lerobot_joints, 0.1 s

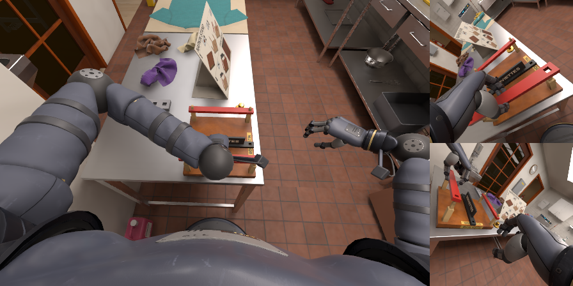R joints -7 36 18 110 88 -72 -55, 449 -298 172, 25 33 -91, 55 73 42, 34, tips 15 22 125, 24 71 126, 6 72 125, -10 40 66, -21 39 60. L joints 76 16 -108 129 34 -101 118, 367 9 150, 0 2 -100, -100 -5 -1, 21, tips 15 -27 124, 24 -64 125, 6 -64 126, -10 -43 56, -22 -42 51. Torso joints 800. Base. Head 5 60. Camera 117 6 675, 50 4 -87, 9 -100 0
{"right_j1.pos": -6.7, "right_j2.pos": 35.7, "right_j3.pos": 18.0, "right_j4.pos": 109.7, "right_j5.pos": 88.4, "right_j6.pos": -71.8, "right_j7.pos": -54.8, "right_grip.pos": 36, "right_thumb_x.pos": 14.8, "right_thumb_y.pos": 22.1, "right_thumb_z.pos": 124.5, "right_index_x.pos": 23.9, "right_index_y.pos": 71.3, "right_index_z.pos": 125.7, "right_middle_x.pos": 6.4, "right_middle_y.pos": 71.6, "right_middle_z.pos": 125.0, "right_ring_x.pos": -10.0, "right_ring_y.pos": 40.2, "right_ring_z.pos": 65.9, "right_little_x.pos": -21.2, "right_little_y.pos": 38.6, "right_little_z.pos": 59.6, "left_j1.pos": 76.3, "left_j2.pos": 15.9, "left_j3.pos": -108.5, "left_j4.pos": 128.6, "left_j5.pos": 33.5, "left_j6.pos": -100.9, "left_j7.pos": 118.3, "left_grip.pos": 22, "left_thumb_x.pos": 14.9, "left_thumb_y.pos": -27.3, "left_thumb_z.pos": 124.2, "left_index_x.pos": 23.6, "left_index_y.pos": -63.6, "left_index_z.pos": 125.1, "left_middle_x.pos": 6.2, "left_middle_y.pos": -63.6, "left_middle_z.pos": 125.7, "left_ring_x.pos": -10.1, "left_ring_y.pos": -43.3, "left_ring_z.pos": 55.7, "left_little_x.pos": -22.0, "left_little_y.pos": -42.2, "left_little_z.pos": 50.7, "t1.pos": 800.2, "forward.pos": 0.0, "left.pos": 0.0, "turn_left.pos": 0.0, "pan.pos": 5.0, "tilt.pos": 60.0}

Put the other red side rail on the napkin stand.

{"right_j1.pos": -6.7, "right_j2.pos": 35.7, "right_j3.pos": 18.0, "right_j4.pos": 109.7, "right_j5.pos": 88.3, "right_j6.pos": -71.8, "right_j7.pos": -54.8, "right_grip.pos": 36, "right_thumb_x.pos": 14.7, "right_thumb_y.pos": 22.2, "right_thumb_z.pos": 124.5, "right_index_x.pos": 23.9, "right_index_y.pos": 72.1, "right_index_z.pos": 125.3, "right_middle_x.pos": 6.4, "right_middle_y.pos": 71.6, "right_middle_z.pos": 125.0, "right_ring_x.pos": -10.0, "right_ring_y.pos": 40.3, "right_ring_z.pos": 65.2, "right_little_x.pos": -21.0, "right_little_y.pos": 38.7, "right_little_z.pos": 59.6, "left_j1.pos": 76.2, "left_j2.pos": 16.2, "left_j3.pos": -108.4, "left_j4.pos": 128.2, "left_j5.pos": 33.7, "left_j6.pos": -100.2, "left_j7.pos": 117.9, "left_grip.pos": 7, "left_thumb_x.pos": 15.8, "left_thumb_y.pos": -41.7, "left_thumb_z.pos": 120.6, "left_index_x.pos": 22.7, "left_index_y.pos": -56.9, "left_index_z.pos": 123.2, "left_middle_x.pos": 5.6, "left_middle_y.pos": -55.8, "left_middle_z.pos": 122.3, "left_ring_x.pos": -10.2, "left_ring_y.pos": -43.5, "left_ring_z.pos": 55.6, "left_little_x.pos": -21.7, "left_little_y.pos": -42.2, "left_little_z.pos": 50.6, "t1.pos": 800.2, "forward.pos": 0.0, "left.pos": 0.0, "turn_left.pos": 0.0, "pan.pos": 5.1, "tilt.pos": 60.0}
